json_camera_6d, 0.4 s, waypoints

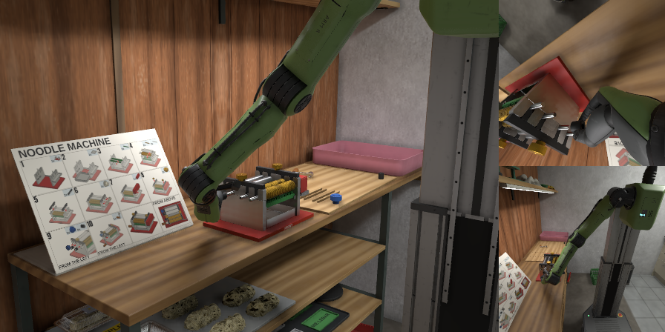R -79 83 1294, 17 -29 94, -12 94 31, 6, tips 16 33 124, 16 63 125, 7 45 63, -10 43 56. Base. Camera 469, 0 -98 -22
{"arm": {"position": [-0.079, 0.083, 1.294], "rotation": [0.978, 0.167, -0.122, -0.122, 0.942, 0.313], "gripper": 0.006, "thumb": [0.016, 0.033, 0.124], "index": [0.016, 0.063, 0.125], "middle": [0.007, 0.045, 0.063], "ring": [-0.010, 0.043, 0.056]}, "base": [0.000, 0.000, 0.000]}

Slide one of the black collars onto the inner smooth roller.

{"arm": {"position": [-0.077, 0.082, 1.297], "rotation": [0.975, 0.186, -0.117, -0.141, 0.938, 0.316], "gripper": 0.000, "thumb": [0.017, 0.049, 0.119], "index": [0.018, 0.047, 0.120], "middle": [0.007, 0.045, 0.063], "ring": [-0.010, 0.042, 0.056]}, "base": [0.000, 0.000, 0.000]}
